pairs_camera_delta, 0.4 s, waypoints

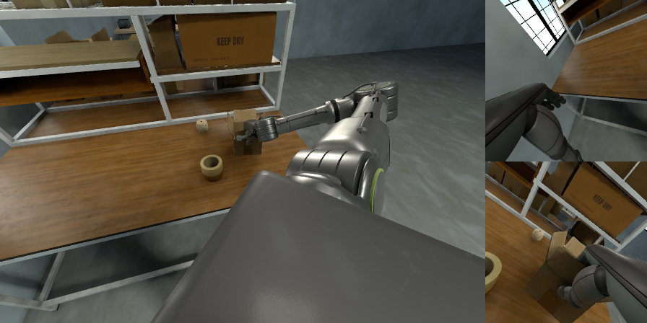R 26 -101 874, -7 49 87, -23 -86 46, 0, tips 18 47 148, 25 64 149, 5 62 148, -15 59 145, -33 61 130. L -718 312 359, 0 70 71, 86 36 -35, 114, tips 18 13 147, 25 -124 148, 5 -124 149, -15 -125 145, -33 -123 122. Camera 744, 0 -70 -72

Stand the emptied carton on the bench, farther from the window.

R: position x=+68 y=+38 z=+52 rotation rx=+0.2 ry=+2.3 rz=+2.4 grip=+1 thumb thumb_x=-1 thumb_y=+13 thumb_z=-4 index index_x=-1 index_y=-10 index_z=-4 middle middle_x=+0 middle_y=-2 middle_z=-1 ring ring_x=+1 ring_y=-3 ring_z=-1 little little_x=+0 little_y=+1 little_z=+0 | L: position x=+0 y=+0 z=+0 rotation rx=+0.0 ry=-0.1 rz=+0.1
